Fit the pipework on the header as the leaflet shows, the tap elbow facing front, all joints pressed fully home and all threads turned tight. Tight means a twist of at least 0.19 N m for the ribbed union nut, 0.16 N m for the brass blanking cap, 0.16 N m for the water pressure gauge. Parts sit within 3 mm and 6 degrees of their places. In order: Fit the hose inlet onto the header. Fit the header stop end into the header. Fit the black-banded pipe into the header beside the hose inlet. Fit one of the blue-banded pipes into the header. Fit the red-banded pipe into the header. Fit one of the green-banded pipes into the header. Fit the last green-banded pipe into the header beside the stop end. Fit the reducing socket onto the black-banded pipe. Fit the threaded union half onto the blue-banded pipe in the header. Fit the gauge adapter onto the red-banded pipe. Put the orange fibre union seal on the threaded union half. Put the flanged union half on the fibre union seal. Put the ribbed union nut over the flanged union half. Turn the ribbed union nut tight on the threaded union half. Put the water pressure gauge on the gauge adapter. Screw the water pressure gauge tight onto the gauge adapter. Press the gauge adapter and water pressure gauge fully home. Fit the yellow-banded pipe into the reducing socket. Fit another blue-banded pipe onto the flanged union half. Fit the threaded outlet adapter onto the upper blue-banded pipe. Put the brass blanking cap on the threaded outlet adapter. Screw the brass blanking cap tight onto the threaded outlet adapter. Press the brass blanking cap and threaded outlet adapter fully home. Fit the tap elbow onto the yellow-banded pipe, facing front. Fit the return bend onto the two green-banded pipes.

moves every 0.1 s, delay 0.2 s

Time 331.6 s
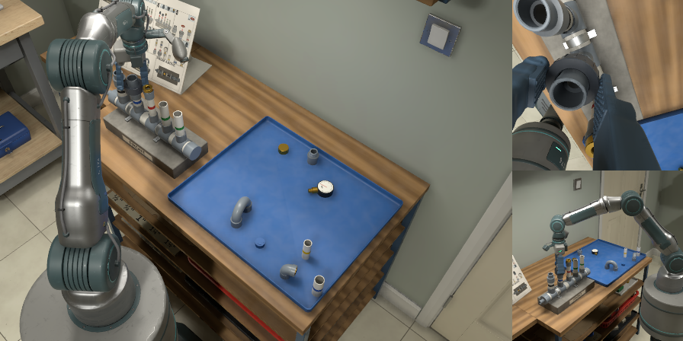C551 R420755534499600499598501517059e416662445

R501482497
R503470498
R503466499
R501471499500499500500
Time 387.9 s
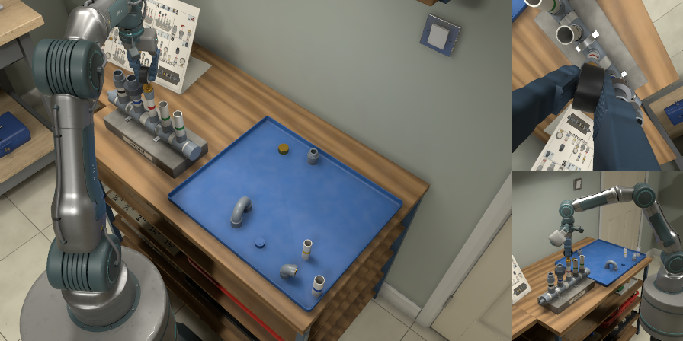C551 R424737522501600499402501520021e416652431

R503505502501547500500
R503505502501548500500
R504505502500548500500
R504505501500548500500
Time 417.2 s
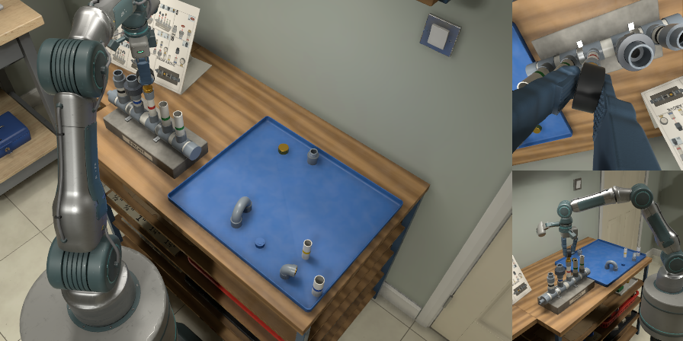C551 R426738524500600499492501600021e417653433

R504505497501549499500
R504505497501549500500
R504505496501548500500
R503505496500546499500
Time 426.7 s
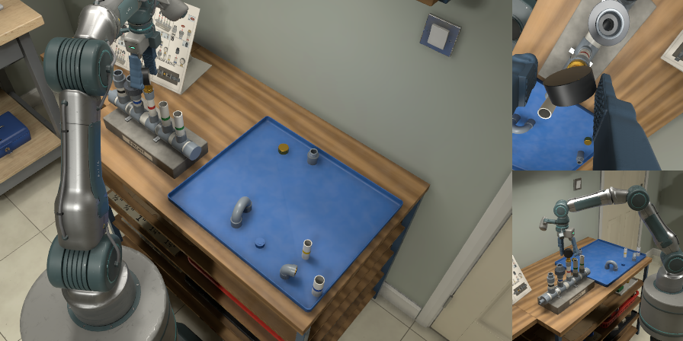C551 R427738529501600499516501599065e418655436

R486499495500444500500
R488499493500445501500
R490499490500445501500
R492498488500444501500
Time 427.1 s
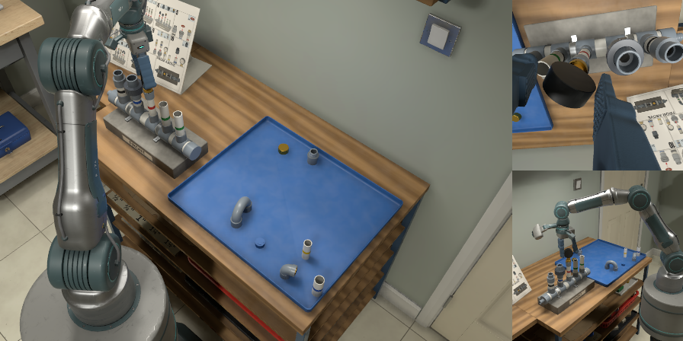C551 R422738528501600499442501581065e416654435

R493499487500445500500
R496498487500451500500
R497499488499459500500
R500498491499469500500
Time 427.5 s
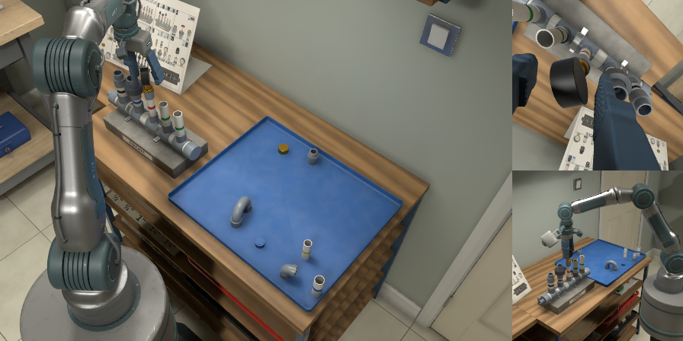C551 R419738524501600500404501527065e415652432

R501498494500478500465
R508498496500488501500
R514499498
R512499500
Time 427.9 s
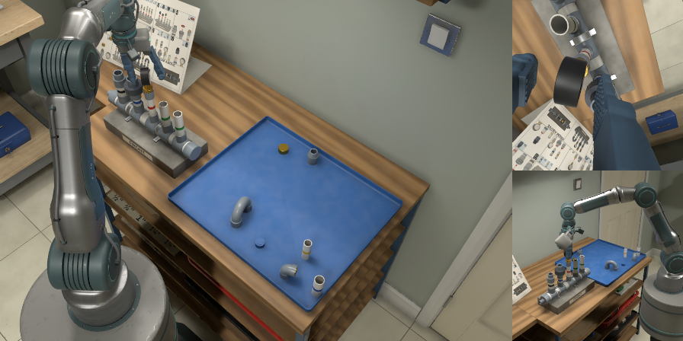C551 R420738521501600500401501485064e415650429

R505499500
hold
hold
hold
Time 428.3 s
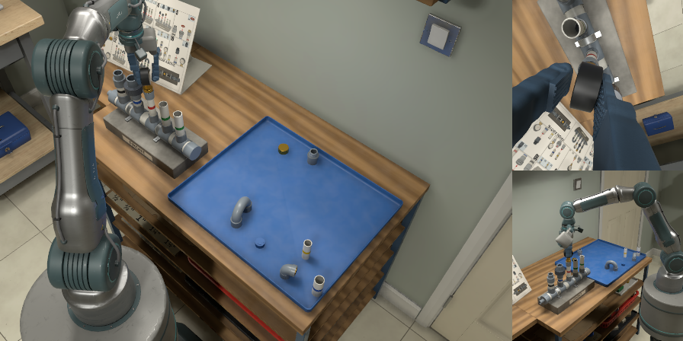C551 R423738521500600499401500485030e416651430

hold
R501499499500500500493
R503498499
R503499499
R501500498500500500497
hold
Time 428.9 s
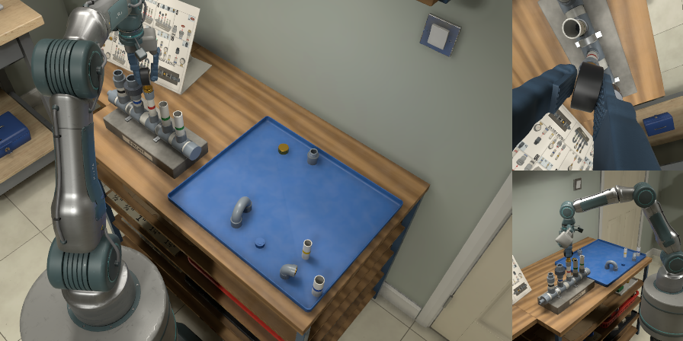C551 R424738522500600499401500485023e416651430

R500502498500500499490
R500503498500500500490
R500504498500501500490
R500504499500506500500
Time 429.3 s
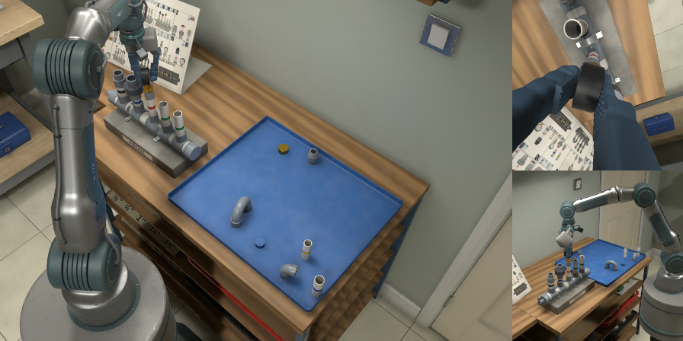C551 R424738522501600499401501485021e416651430

R500505500500511500500
R500505501500519501500
R500505501500525501500
R501505501500533501500
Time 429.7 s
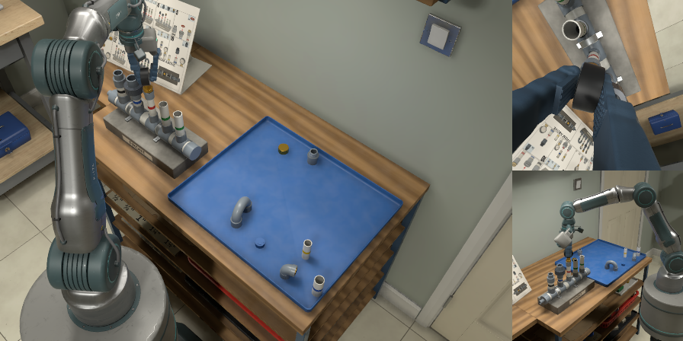C551 R424738522501600499400501495021e416651430

R501505502500539500500
R502505502501545500500
R502505502501549500500
R503505502501551500500
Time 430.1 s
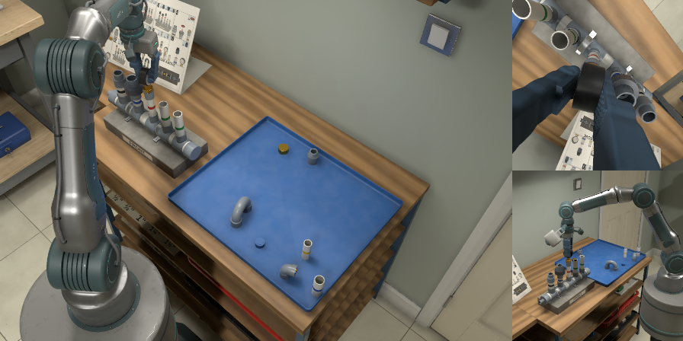C551 R424738523501600499409502542021e416652432

R504505501501551500500
R505505500501551500500
R505505500501551500500
R505505499501551500500
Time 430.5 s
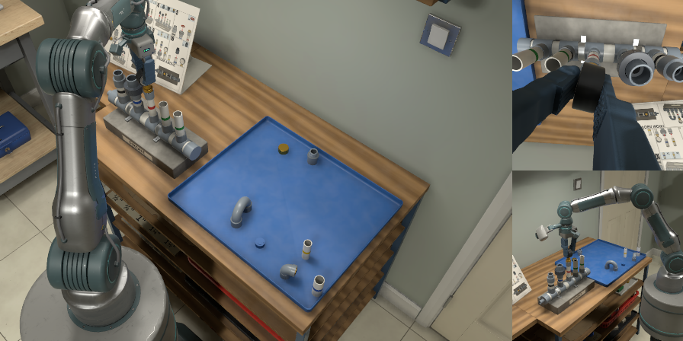C551 R425738524501600499457502590021e417653433

R505505498501550499500
R504505497501548499500
R504505497500544499500
R504505497500538499500
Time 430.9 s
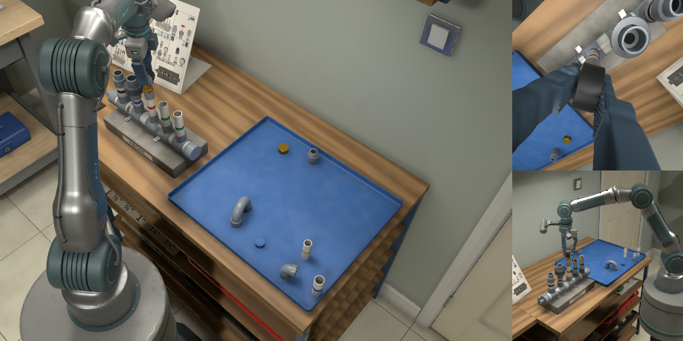C551 R427738524500600499525501597021e418653433

R503505497500531499500
R502505497501524499500
R502505497501517499500
R501505498500510499500
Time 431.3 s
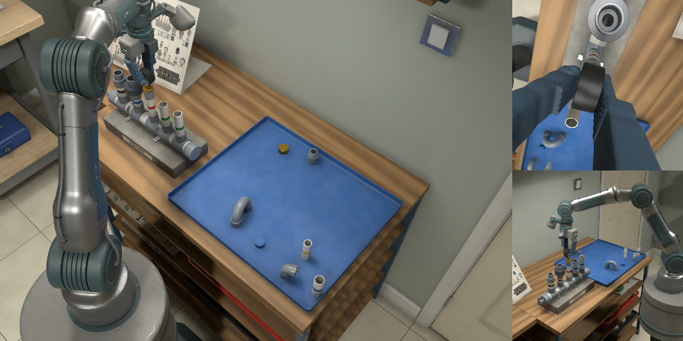C551 R428738524500600499568501574021e418653432

hold
hold
hold
R501503499500500499540
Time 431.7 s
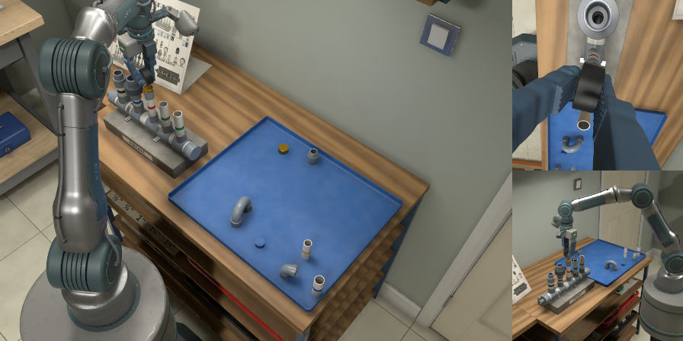C551 R428738523500600499576501565021e418653432

R502501501500500499540
R508500505501500499540
R512498509501499499540
R508495507501493500520
